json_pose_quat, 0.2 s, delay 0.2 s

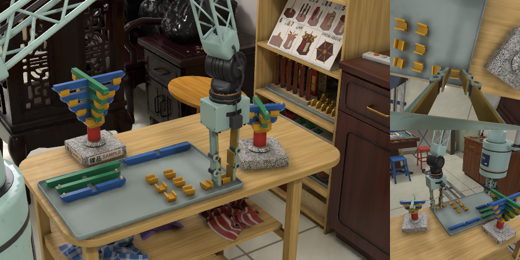R 788 293 38, 0 0 -100, 100 8 0, 40. Base. Camera -79 -1015 923, 46 78 -43, 86 -51 -1
{"arm": {"position": [0.788, 0.293, 0.038], "rotation": [0.000, -0.680, -0.733, 0.001], "gripper": 0.040}, "base": [0.000, 0.000, 0.000]}

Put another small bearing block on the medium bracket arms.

{"arm": {"position": [0.788, 0.293, 0.037], "rotation": [0.000, -0.680, -0.733, 0.000], "gripper": 0.000}}
